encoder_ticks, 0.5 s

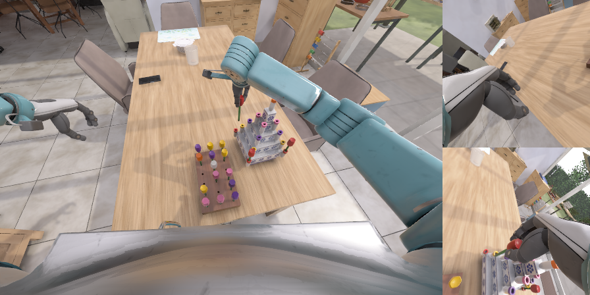R joints 70 14 -63 91 27 -106 79, 554 -87 304, 0 -1 -100, 91 -42 0, 20, tips 16 27 125, 22 62 125, 4 63 125. L joints 52 93 -52 123 71 -53 32, 419 401 318, 0 0 -100, -99 10 0, 41, tips 15 -19 124, 21 -75 126, 4 -75 125. Torso joints 388. Base. Head -2 57. Camera 113 -2 671, 54 -2 -84, -4 -100 0
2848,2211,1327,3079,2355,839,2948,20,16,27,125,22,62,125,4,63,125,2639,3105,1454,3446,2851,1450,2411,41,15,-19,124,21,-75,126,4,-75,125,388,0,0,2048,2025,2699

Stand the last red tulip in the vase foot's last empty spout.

2803,2128,1306,2852,2265,922,3038,5,16,38,123,21,57,124,4,57,122,2639,3105,1454,3446,2852,1451,2411,42,15,-19,124,21,-76,126,4,-76,125,388,0,0,2048,2025,2699
